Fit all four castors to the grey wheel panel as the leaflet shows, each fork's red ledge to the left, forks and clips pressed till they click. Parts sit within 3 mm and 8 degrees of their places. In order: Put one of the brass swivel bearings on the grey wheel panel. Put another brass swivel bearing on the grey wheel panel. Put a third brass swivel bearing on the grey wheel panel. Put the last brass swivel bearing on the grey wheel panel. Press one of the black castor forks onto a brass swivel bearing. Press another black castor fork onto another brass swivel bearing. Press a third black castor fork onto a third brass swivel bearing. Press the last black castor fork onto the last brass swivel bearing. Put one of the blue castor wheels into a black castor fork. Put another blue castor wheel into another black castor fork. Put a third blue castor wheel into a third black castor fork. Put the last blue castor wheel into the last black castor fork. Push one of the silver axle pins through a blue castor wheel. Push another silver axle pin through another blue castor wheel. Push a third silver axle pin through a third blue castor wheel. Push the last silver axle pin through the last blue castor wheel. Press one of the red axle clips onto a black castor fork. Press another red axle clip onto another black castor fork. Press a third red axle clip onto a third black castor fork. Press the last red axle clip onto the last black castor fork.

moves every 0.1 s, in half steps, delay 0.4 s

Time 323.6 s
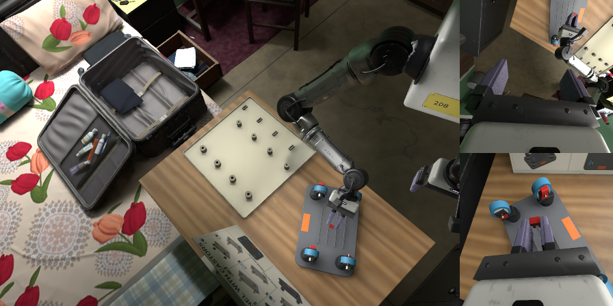C563 R550794308461551423411499545017e524756408 L593696309500600500412500548094e661658264

R504518491
R502508499
hold
hold
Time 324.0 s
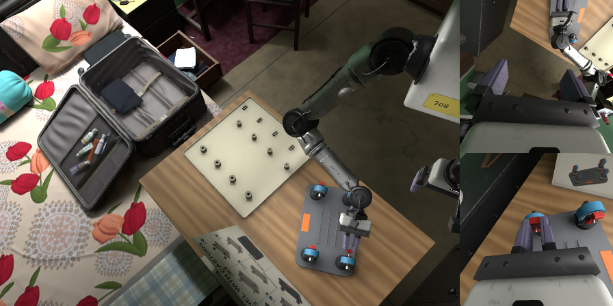C563 R559796292476543413404499527017e527758400 L593696308500600500412500548094e661658264

hold
hold
hold
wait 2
R499508503
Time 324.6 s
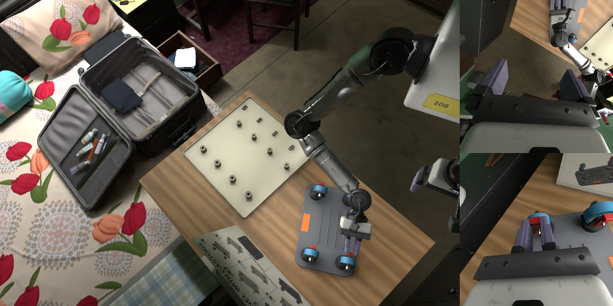C563 R560798291478543412403501525017e528758399 L593696308500600500412500548094e661658264

R500514504499500503500
R502516504
R503514501
R500512496
R497510495
R498508496
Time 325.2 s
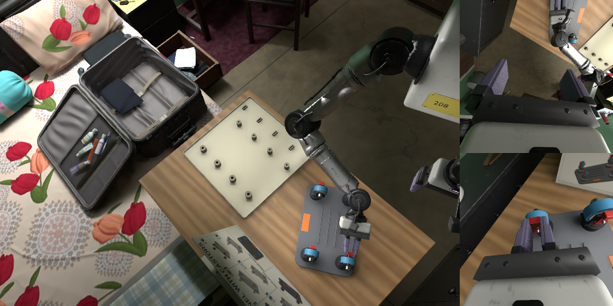C563 R560801292477542412403499525017e529759399 L593696309500600500412500548094e661658264

R499510498
R500512500
R500514500
hold
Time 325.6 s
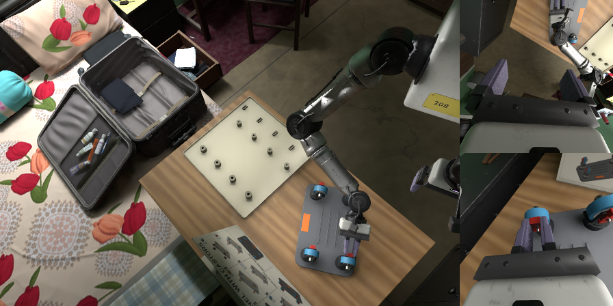C563 R560803291477542412403500525017e530760399 L593696308500600500412500548094e661658264

R500514500
R500514500504498498500
hold
hold
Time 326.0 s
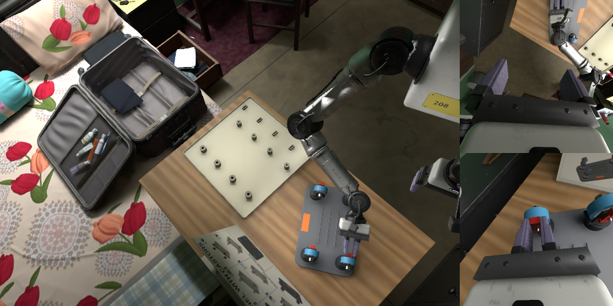C563 R560803291477540411403499525017e530760399 L593696309500600500412500548094e661658264

R499508498
R500502500
hold
R500504500
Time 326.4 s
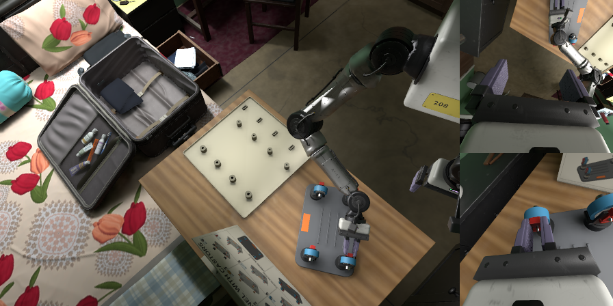C563 R560803291478540411403500524017e530760399 L593696309500600500412500548094e661658264

R500510500
R501514502
hold
hold
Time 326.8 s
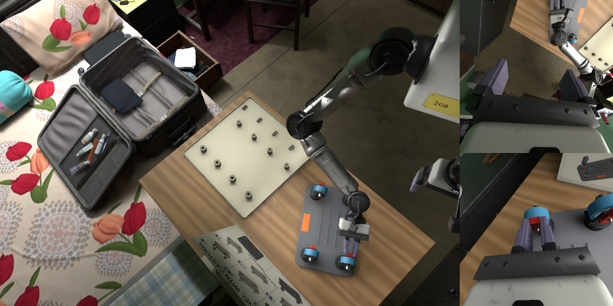C563 R560803291478542412403500524017e530760399 L593696308500600500412500548094e661658264

R500508500
R500502500
hold
R499504498
R499510498
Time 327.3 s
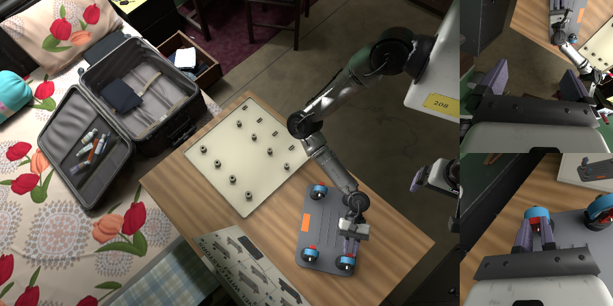C563 R560803291478540411403500524017e530760400 L593696308500600500412500548094e661658264

R499514498
hold
hold
R499508498
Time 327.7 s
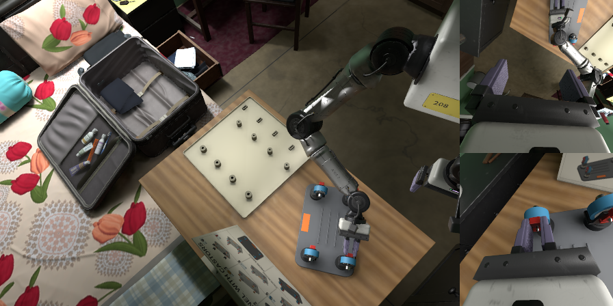C563 R560803291478542412403500524017e530760399 L593696309500600500412500548094e661658264

R499502498
R500502500
R499504503
R500510504
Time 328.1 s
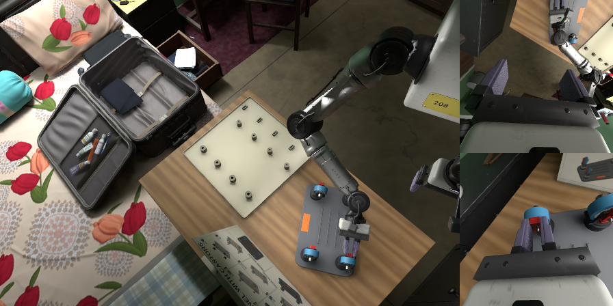C563 R560803291478541411403500524017e530760399 L593696309500600500412500548094e661658264

R500514504
hold
hold
R499508503
